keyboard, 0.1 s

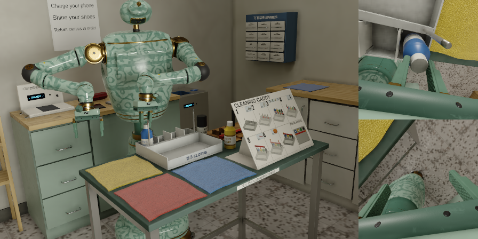R -455 496 1548, 2 99 -16, -100 0 -9, 110. L -184 465 1552, -8 99 -11, -79 -13 -59, 31. Base. Camera 610, -1 27 96, 100 5 0

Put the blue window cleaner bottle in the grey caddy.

L> f3 s1 x31
